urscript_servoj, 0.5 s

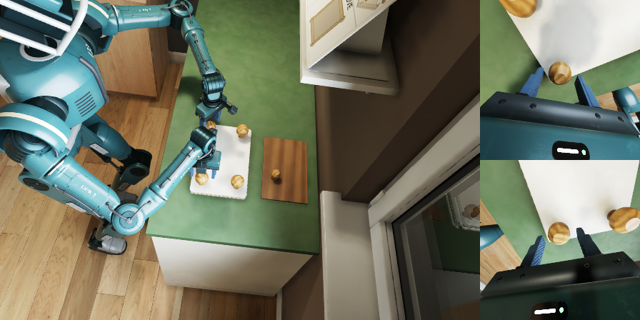R joints 55 22 -56 94 56 -107 146, 470 -94 80, 1 0 -100, 100 1 1, 62. L joints 81 34 -94 96 83 -82 -154, 466 125 76, 0 -1 -100, -60 -80 1, 62. Torso joints 372. Base. Camera 536 -688 1165, 4 52 -85, 99 9 11
servoj([0.9534, 0.3768, -0.9847, 1.6381, 0.9850, -1.8749, 2.5559]) # right
rq_move(112) # right
servoj([1.4218, 0.5877, -1.6334, 1.6809, 1.4410, -1.4301, -2.6858]) # left
rq_move(112) # left
set_torso([0.372])
set_base([0.000, 0.000, 0.0000])

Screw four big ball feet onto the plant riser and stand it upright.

servoj([1.2537, 0.3142, -1.1635, 1.2886, 1.1790, -1.7569, 2.0887]) # right
servoj([1.4835, 0.5301, -1.5820, 1.5321, 1.5055, -1.5101, -2.4068]) # left
set_base([0.000, 0.000, -0.0003])
